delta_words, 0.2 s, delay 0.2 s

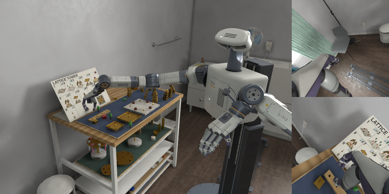R -365 706 1432, 0 100 0, -97 0 23, 36, tips 15 21 124, 24 72 125, 6 73 125, -10 40 66, -21 39 60. L 259 507 729, 0 100 0, 93 0 36, 96, tips 15 12 123, 21 -106 124, 4 -106 125, -13 -107 122, -28 -104 102. Base. Camera 806, 0 40 92, 100 -1 0

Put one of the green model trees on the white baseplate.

R right 8 down 1 away 39 cw 6t500501500r500500500l501500500 L right 0 B500500500
